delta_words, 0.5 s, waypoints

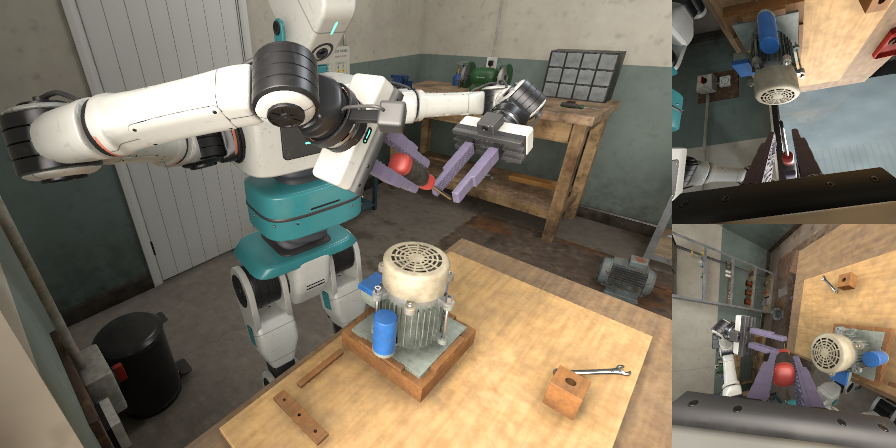R 109 205 515, 61 57 55, -42 82 -38, 28. L 186 265 585, -66 44 -61, 68 0 -74, 30. Base. Camera 597, -1 49 87, 100 2 0

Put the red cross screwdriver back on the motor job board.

R right 0 tipaway 0 close 28 L right 0 close 30 B500500500
